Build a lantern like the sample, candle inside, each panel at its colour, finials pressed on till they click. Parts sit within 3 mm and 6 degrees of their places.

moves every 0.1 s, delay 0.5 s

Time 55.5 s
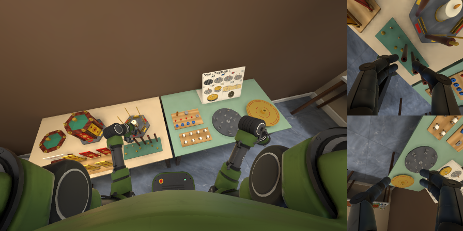C561 R604669310528591531426500567061t500460645i512538647m488538647e542658235 L425709326497600496552505585028t500523645i512478647m488478647e443658231 E497560

L500530499t500496500i500505500m500505500
L500518499t500496500i500505500m500505500
Lt500496500i500505500m500505500
Lt500496500i500505500m500506500
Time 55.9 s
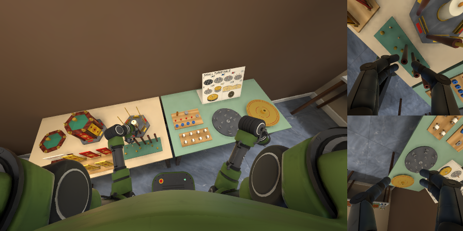C561 R604669310528591531426500567061t500460645i512538647m488538647e542658235 L424716325498600496551505586022t500520645i512482647m488481647e443658230 E497560

Lt500496500i500505500m500506500
Lt500499500i500501500m500501500
Lt500496498i500503498m500503498
Lt500493497i500505497m500505497
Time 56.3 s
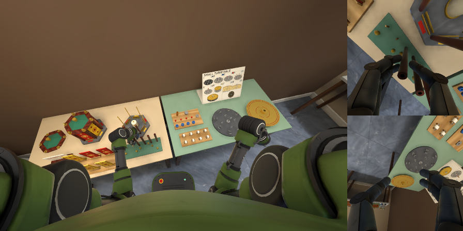C561 R604669310528591531426500567061t500460645i512538647m488538647e542658234 L425726325498600496551505586012t500516645i512487647m488486647e443658231 E497560

L500498499t500492497i500507497m500507497
L500490499t500493497
L500479499t500493497
L500466499t500493497
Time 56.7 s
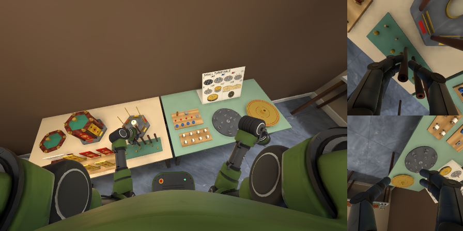C561 R604669310528591531426500567061t500460645i512538647m488538647e542658235 L424726325497600496551505586008t500514646i512489647m488489648e443658231 E497560

L500456501
L501446507
L502440515
L505438523
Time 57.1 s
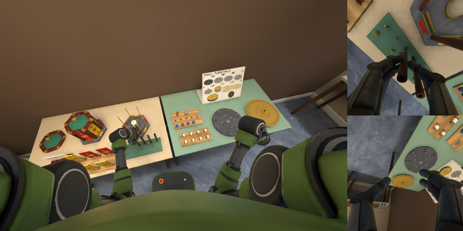C561 R604669310529591531426500567061t500460645i512538647m488538647e542658234 L425724325497600496551505586005t500512645i512491646m488490646e443658230 E497560

L509438528
L512440531
L514441534
L515443537
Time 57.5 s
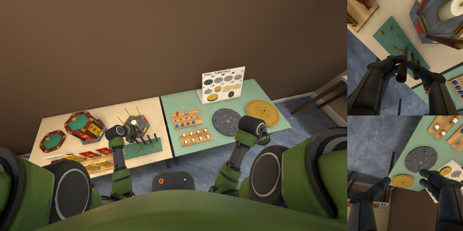C561 R604669310529591531426500567061t500460645i512538647m488538647e542658235 L425710327497600497551504586005t500512644i512491646m488490647e442659232 E497560

L515447541
L514455548
L512466554
L508482559
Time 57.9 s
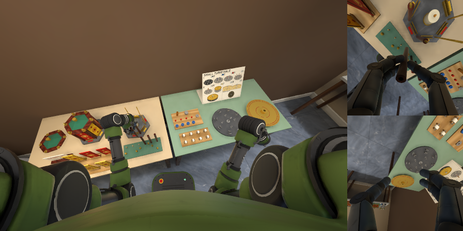C561 R604669310529591531426500567061t500460645i512538647m488538647e542658234 L428690336497600496551504586005t500512644i512491646m488490647e439659245 E497560

L505498559500500499500
L501511546
L500517530
L499514514
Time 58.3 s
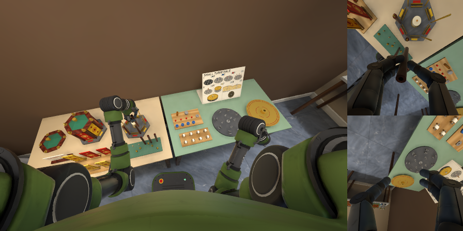C561 R604669310529591531426500567061t500460645i512538647m488538647e542658234 L433673350497600496551505586005t500512644i512491646m488490647e436657265 E497560

hold
hold
hold
L500500499
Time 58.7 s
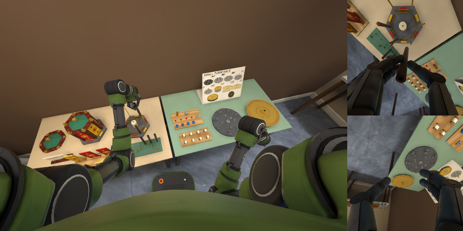C561 R604669309528591531426500567061t500460645i512538647m488538647e542658234 L434673369498600495551505586005t500512644i512491646m488490647e435652278 E497560

hold
hold
L499502497
L499504495
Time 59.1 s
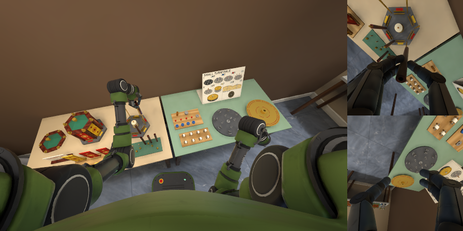C561 R604669309529591532426500567061t500460645i512538647m488538647e542658234 L434675371498600496551505586005t500512644i512491646m488490647e435652279 E497560

L499506495
L499507497
L500507499
L500507499
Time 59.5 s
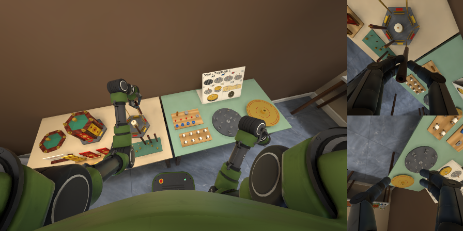C561 R604669309528591531426500567061t500460645i512538647m488538647e542658234 L434675371498600496551505586005t500512644i512491646m488490647e435652279 E497560

L500507499
L500506499
L500504499
hold
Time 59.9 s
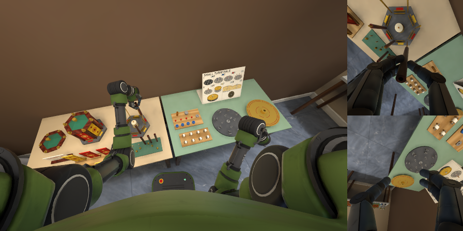C561 R604669309528591531426500567061t500460645i512538647m488538647e542658234 L434678370498600496551504586005t500512644i512491646m488490647e435653277 E497560

hold
hold
L500509500
L500521501
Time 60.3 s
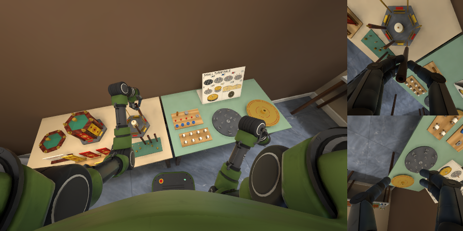C561 R604669309528591531426500567061t500460645i512538647m488538647e542658234 L434680370498600496551505586005t500512644i512491646m488490647e435653276 E497560

L501537501
L501549501
L501559500
L500565500
L500567499
